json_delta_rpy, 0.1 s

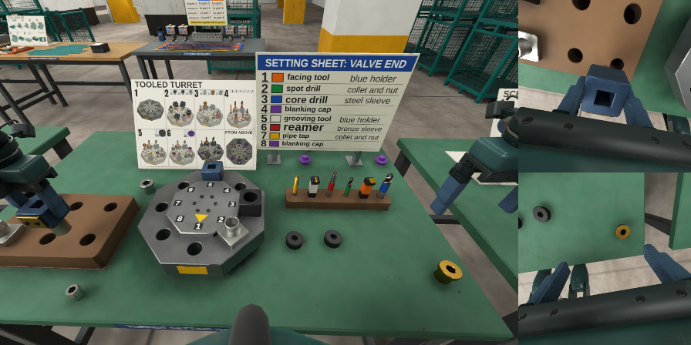R 352 -370 225, 0 0 -100, 0 -100 0, 110. L 417 417 164, 0 0 -100, -6 -100 0, 52. Base. Head -2 40. Camera 115 -2 506, 76 -2 -65, -3 -100 0

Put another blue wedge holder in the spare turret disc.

{"left": {"position": {"x": -3.9, "y": -27.5, "z": 0.6}, "rotation": {"roll": 0.2, "pitch": 0.0, "yaw": 0.0}, "grip": 0.38}}
